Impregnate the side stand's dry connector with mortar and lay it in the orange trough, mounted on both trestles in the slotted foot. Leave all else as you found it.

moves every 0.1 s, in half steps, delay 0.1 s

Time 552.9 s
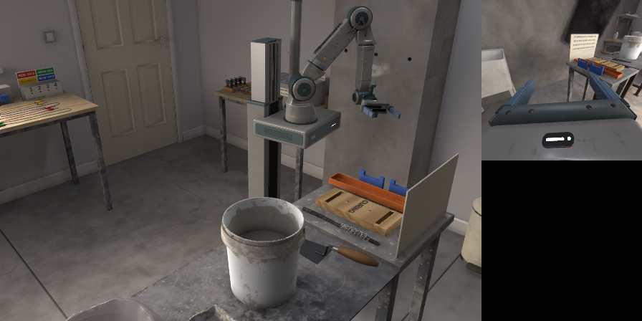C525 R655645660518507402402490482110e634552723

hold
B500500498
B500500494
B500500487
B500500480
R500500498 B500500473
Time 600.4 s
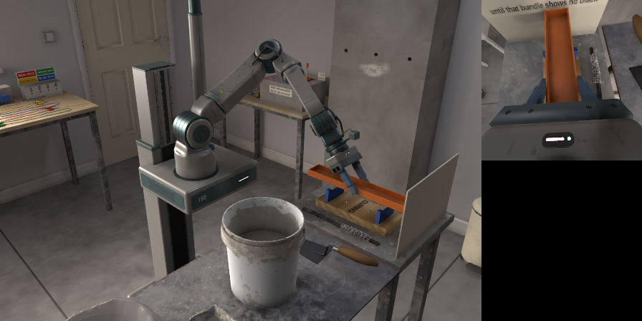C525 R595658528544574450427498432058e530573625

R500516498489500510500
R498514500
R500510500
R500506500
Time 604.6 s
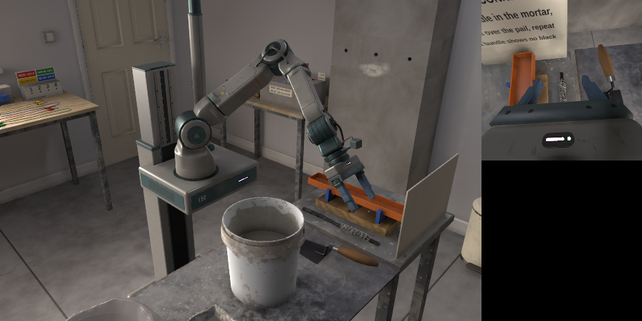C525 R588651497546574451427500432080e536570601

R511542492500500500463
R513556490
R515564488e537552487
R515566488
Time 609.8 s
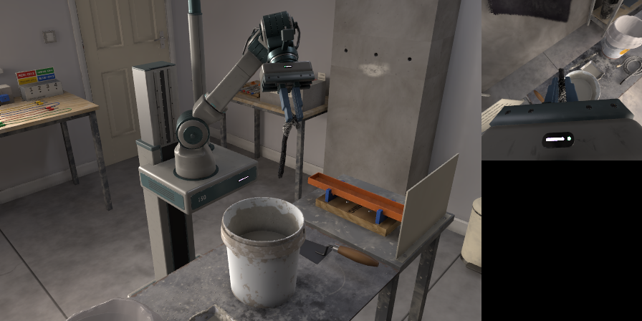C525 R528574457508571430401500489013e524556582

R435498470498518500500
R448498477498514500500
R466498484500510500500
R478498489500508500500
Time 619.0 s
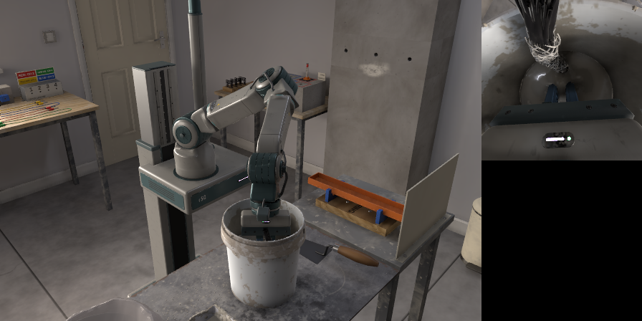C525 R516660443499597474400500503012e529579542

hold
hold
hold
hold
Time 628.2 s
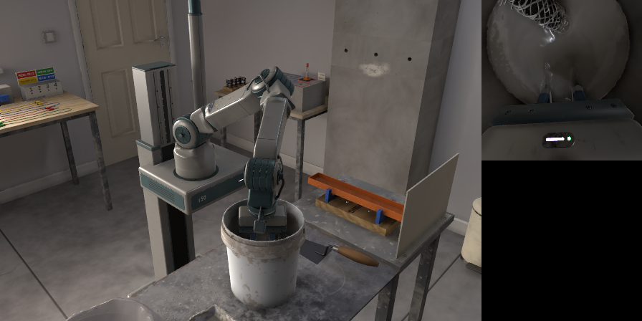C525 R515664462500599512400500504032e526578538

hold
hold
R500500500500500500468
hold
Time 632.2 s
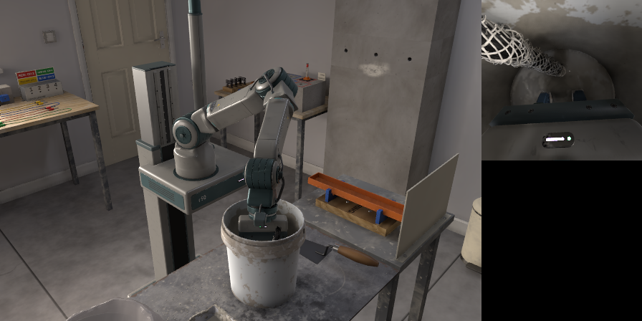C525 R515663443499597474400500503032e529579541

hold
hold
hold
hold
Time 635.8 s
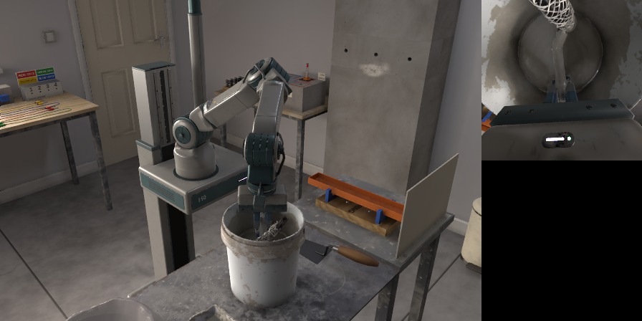C525 R515646458500600506400500503011e523572541

R499488496
hold
hold
hold
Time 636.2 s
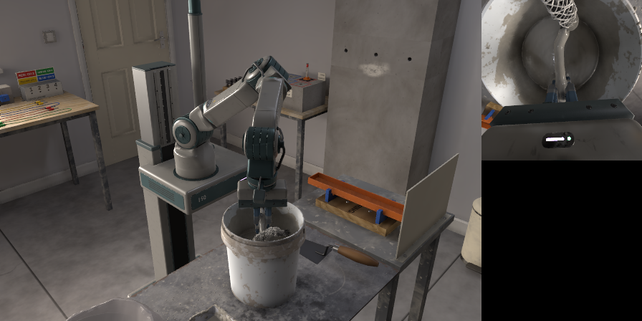C525 R515645457501600505400500503011e523571541

hold
hold
hold
hold
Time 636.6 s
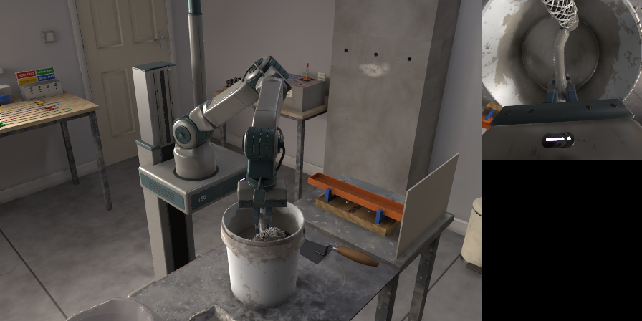C525 R515645457500600505400500503011e523571541

hold
hold
R500504500
R501518504502500500500
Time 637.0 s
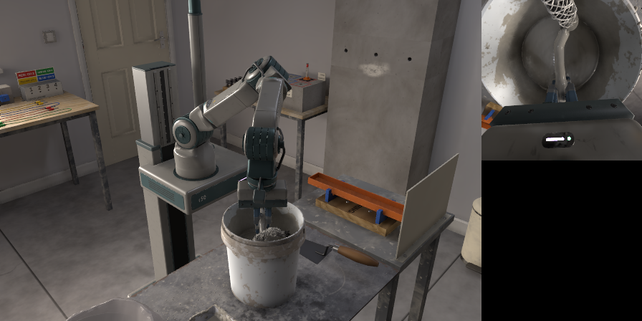C525 R515645457500600505400500503011e523571541

R501536510504500501500
R502558516506500501500
R502572518508500499500
R500564516506500499500
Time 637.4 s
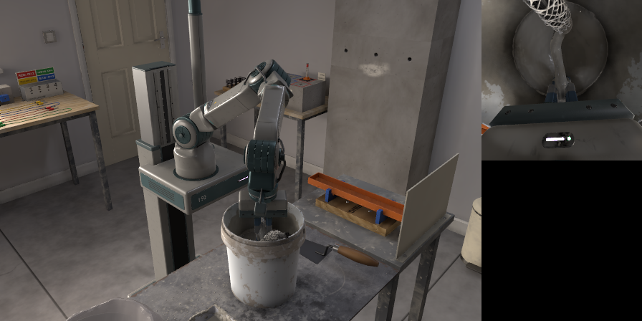C525 R515657460500600510400500503011e525575539

R500546512506500499500e513524492
R499524508e510516497
R500510502e504506499
hold
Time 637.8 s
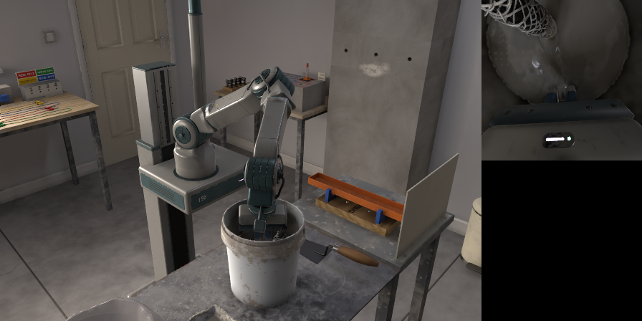C525 R515663462501599512400500503011e527578538

hold
hold
R498500488492500501521
R499500474484500500500
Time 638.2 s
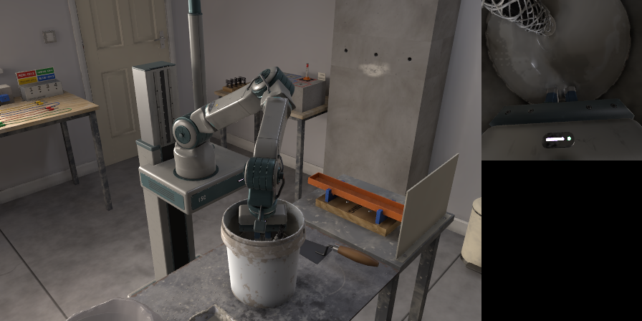C525 R515663461500599510400500503019e527578539

R498502458476500501500
R499502446470500502500
R500502441466500501500
R499502444466500501500
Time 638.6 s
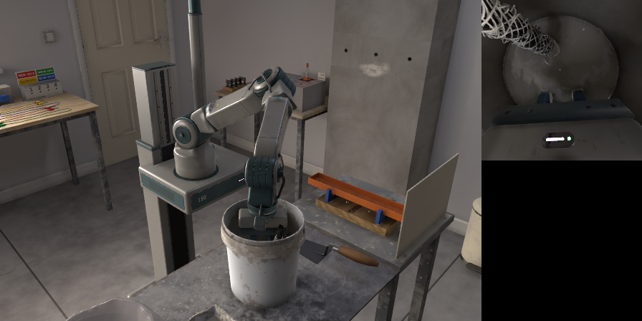C525 R515663451500599490400500503032e528579540

R498500454472500500500
R499500466480500501500
R500500482
R499500494496500501500
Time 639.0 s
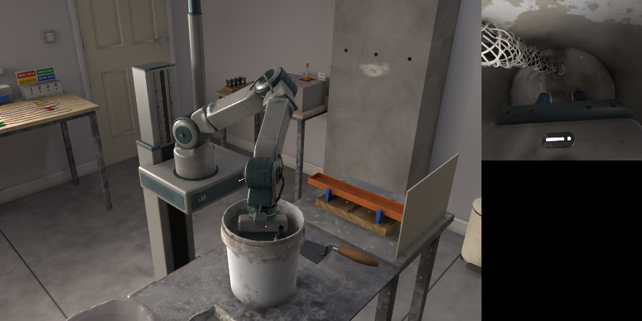C525 R515663443499597475400500503032e529579541

R500500500
hold
hold
R500500500500500500468
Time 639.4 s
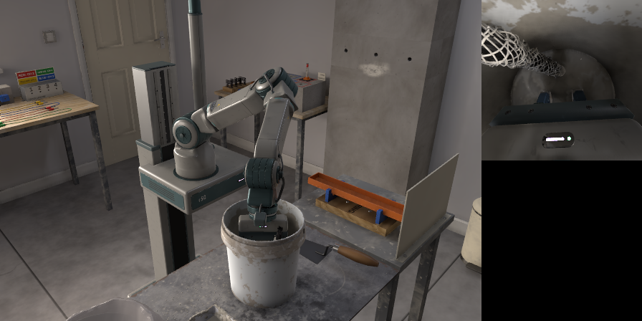C525 R515663443499597474400500503032e530579541

hold
hold
hold
hold
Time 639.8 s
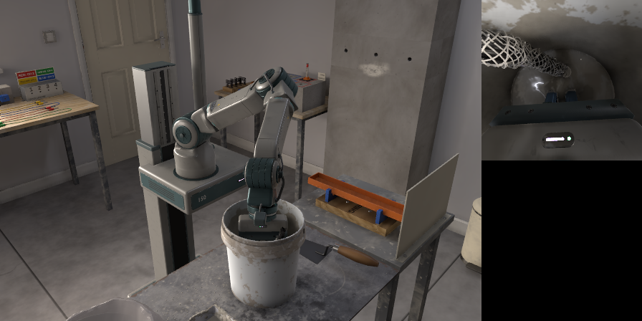C525 R515663443499597474400500503011e530579541

hold
hold
hold
R501502510508500499521
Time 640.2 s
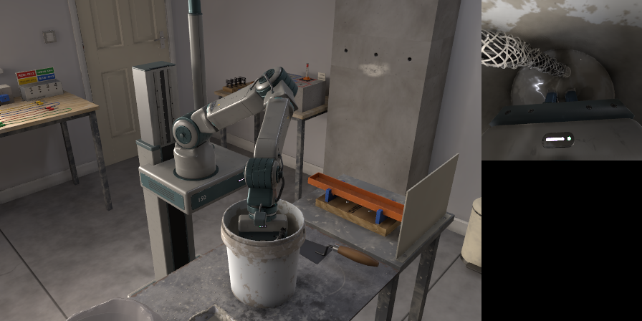C525 R515663443499597474400500503011e530579541

R501504524516500500500
R500504542524500499500
R499502555530500500500
R500502559534500499500
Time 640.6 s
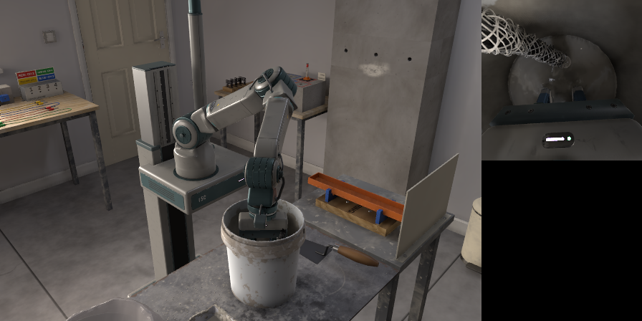C525 R515664451500599490400500503032e528578540

R501504556534500499500
R502502546528500500500
R501500534520500499500
R498500518512500498500
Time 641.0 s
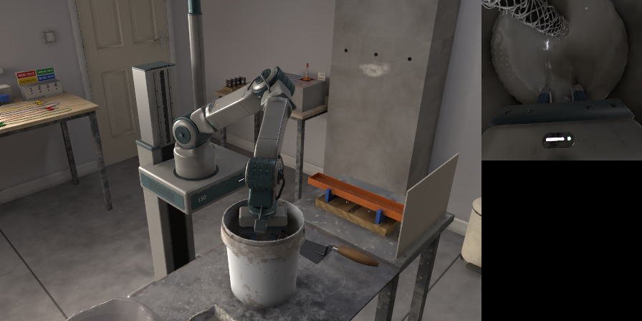C525 R515664461500599510400500503032e527578539

hold
hold
hold
hold
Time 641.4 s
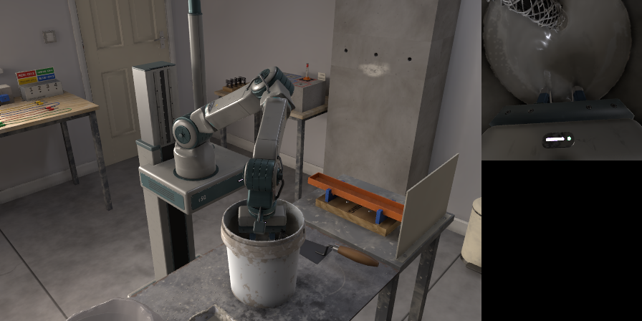C525 R515664462501599512400500503032e526578538

hold
R502502500
hold
hold
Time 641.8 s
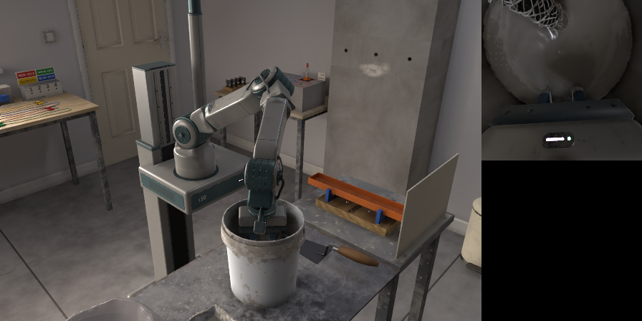C525 R515664462501599512400500503032e527578538

R500502500
hold
hold
R500500500500500500468
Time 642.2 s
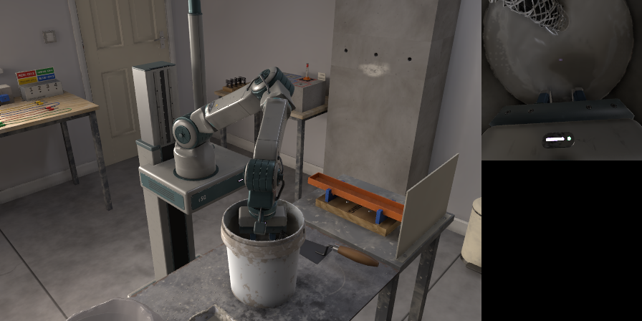C525 R515664462501599512400500503032e527578538

hold
hold
hold
hold
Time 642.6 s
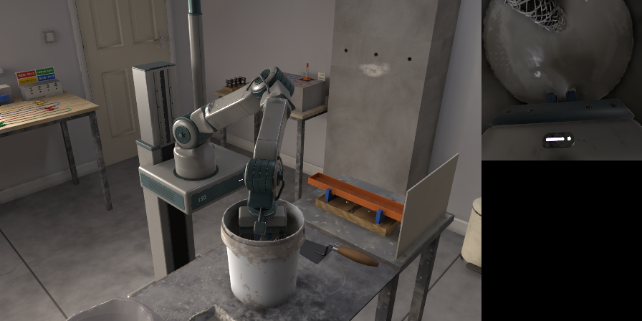C525 R515664462501599512400500503011e527578538

hold
R500492498
R499478494498500500500
R499458490494500501500
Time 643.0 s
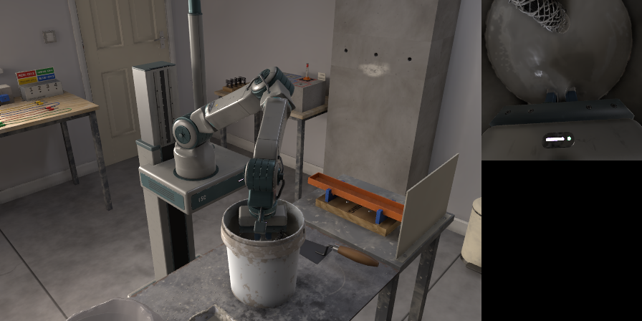C525 R515662461501599512400500503011e526578538

R498438486492500501500
R498432482492500501500
R498438484494500501500
hold
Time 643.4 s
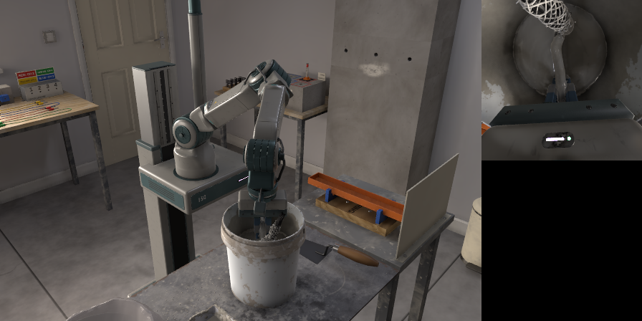C525 R515649458500600506400500503011e524573541

R500508502502500500500
R501544510506500499500
R502564516508500499500
R500564518506500499500
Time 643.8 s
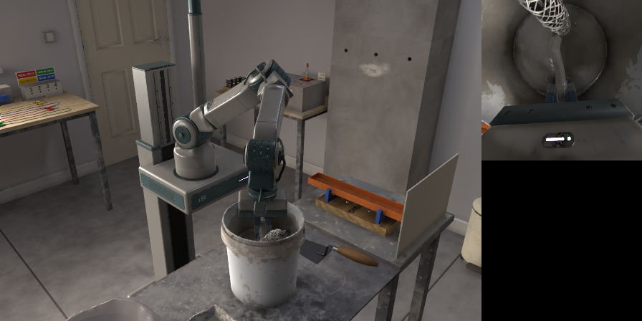C525 R515656460500600510400500503011e525575539

R500552514504500499500
R499532508504500499500
hold
hold
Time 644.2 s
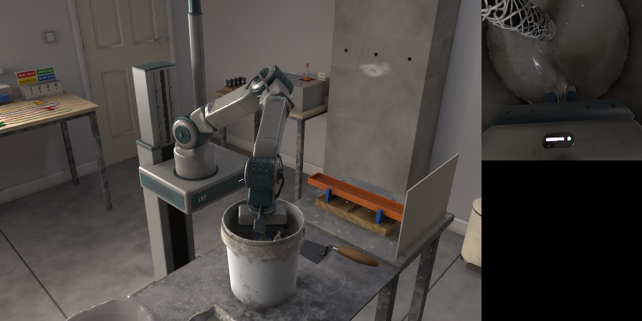C525 R515663462501599512400500503011e526578538

hold
hold
hold
hold
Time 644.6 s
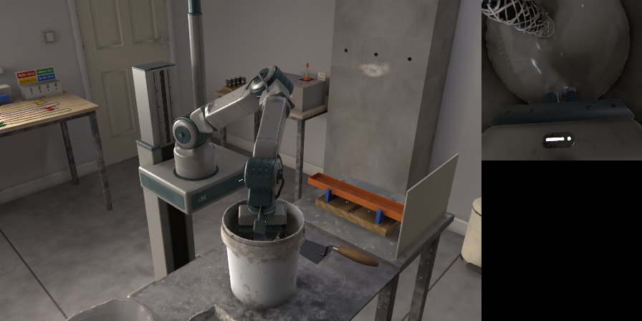C525 R515663462501599512400500503011e526578538

hold
hold
R500500488492500501521
R501500474484500502500
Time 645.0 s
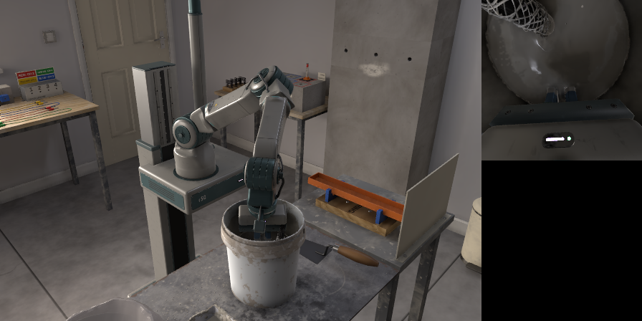C525 R515663461501599510400500503012e526577538

R499502460476500501500
R499504448470500500500e512508511
R498502442466500501500
R498502442466500501500
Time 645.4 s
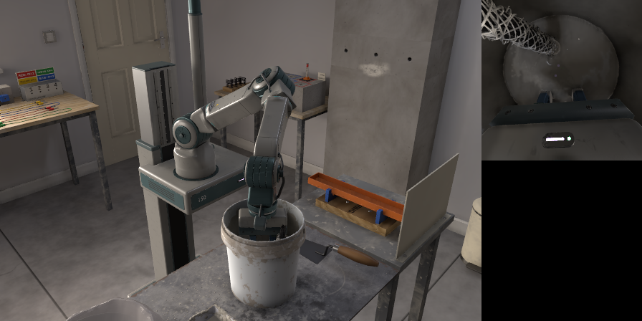C525 R515663451500599490400500503032e528579540

R500500454472500500500
R497500466480502501500
R498500482
R499500494496500501500
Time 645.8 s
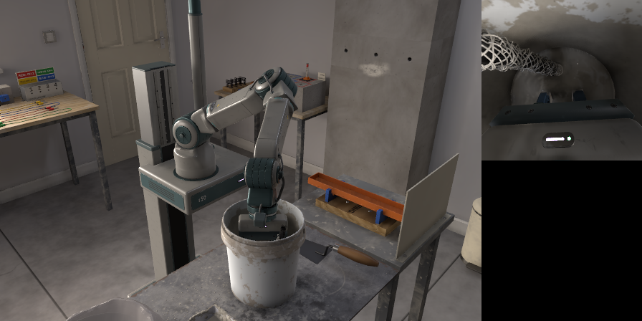C525 R515663443499597475400500504032e529579541

hold
hold
hold
R500500500500500500468
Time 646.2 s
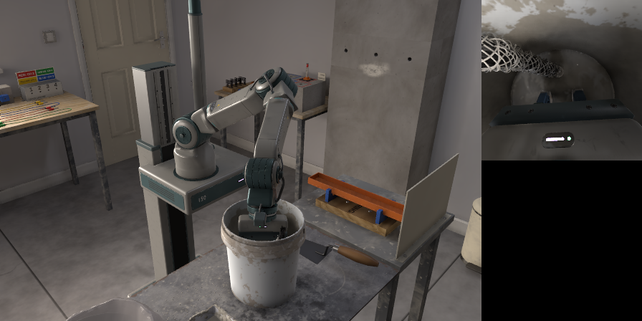C525 R515663443499597474400500504032e529579541

hold
hold
R502502500
hold
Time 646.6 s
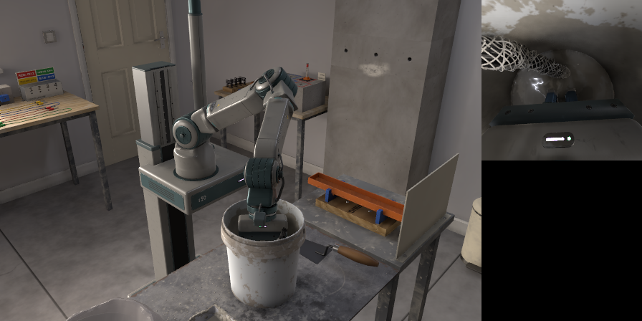C525 R515663443499597474400500504011e529579541

hold
hold
hold
R500502512508500499521
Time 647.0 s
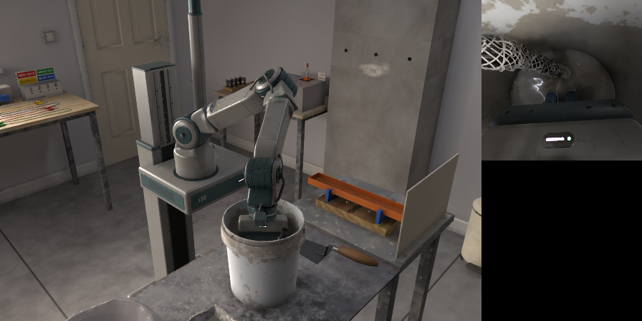C525 R515663443499597474400500504011e529579541

R501502526516500500500
R501502540524500501500
R501502552532500500500
R500504559534500499500
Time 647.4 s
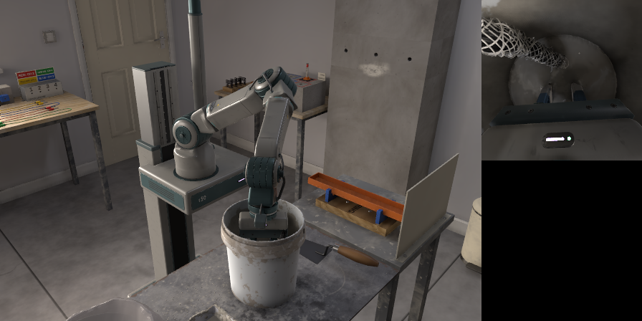C525 R515664451500600490400500504032e528579540

R500502557534500499500
R500502548528498498500
R500500532520498499500
R498500516512500500500
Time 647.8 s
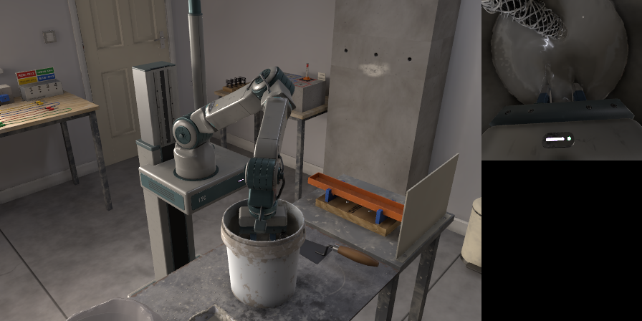C525 R515664461500599510400500503032e527578538

R501500506
hold
hold
hold
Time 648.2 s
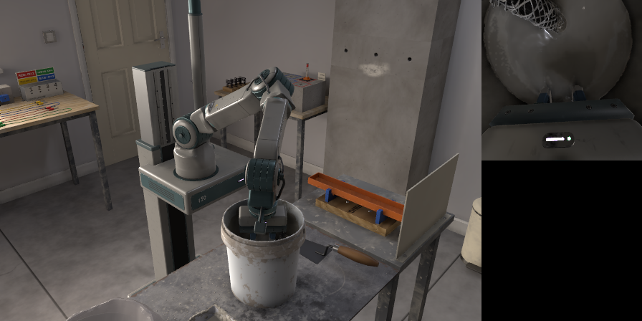C525 R515664462500599513400500503032e526578538

R500502500500500500468
hold
hold
hold
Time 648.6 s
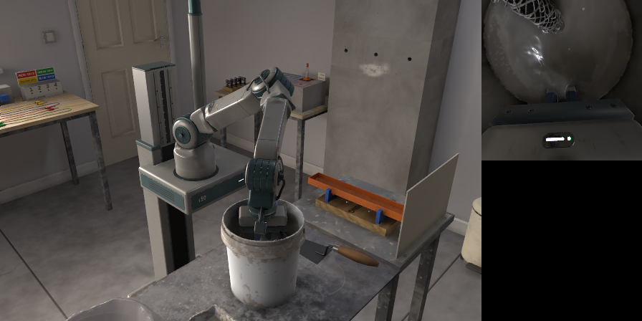C525 R515664462500599513400500503011e526579538

hold
hold
R500494498498500500500
R499484496
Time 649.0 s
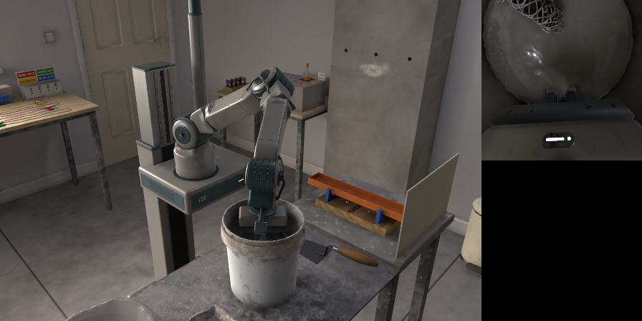C525 R515663462500599512400500503011e527578538

R499468492496500499500
R498452488494500499500
R498440486494500501500
R500436484494500501500
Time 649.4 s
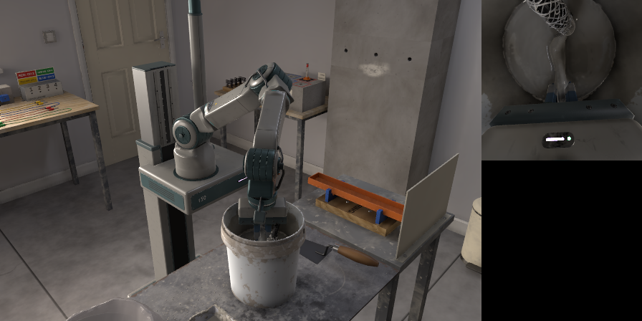C525 R515654460500600509400500503011e525574540

R500446486494500501500
R499460490
R499476496498500500500
hold
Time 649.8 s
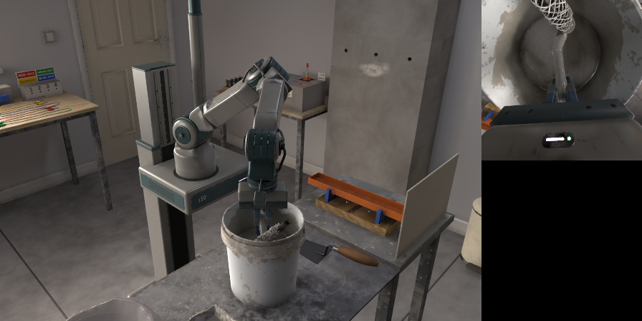C525 R515645458500600506400500503011e523571541

hold
hold
hold
hold
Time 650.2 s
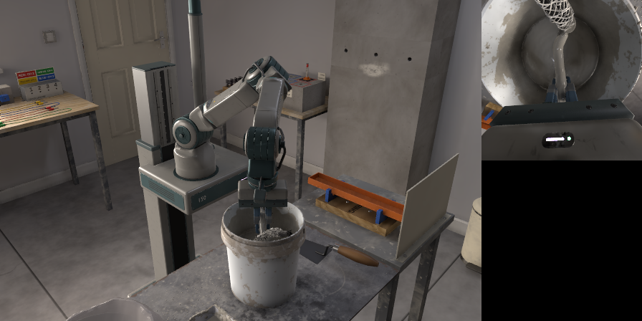C525 R515645458500600505400500503011e523571541

hold
hold
hold
hold
